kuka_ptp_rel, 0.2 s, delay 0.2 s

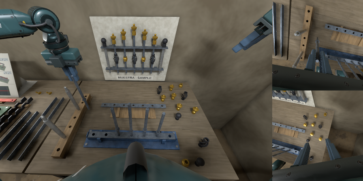R joints 130 68 -104 91 -74 88 0, 491 -377 419, 37 18 -91, 42 -91 0, 44. L joints 120 49 -115 96 -71 87 41, 478 264 294, 1 0 -100, -3 -100 0, 11. Torso joints 431. Base. Head 0 43. Camera 112 0 564, 73 0 -69, 0 -100 0

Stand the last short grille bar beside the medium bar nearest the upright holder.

L: PTP_REL {A1 0.58, A2 -1.36, A3 1.27, A4 6.05, A5 0.69, A6 -1.32, A7 7.16}
L: GRIP(0.4)
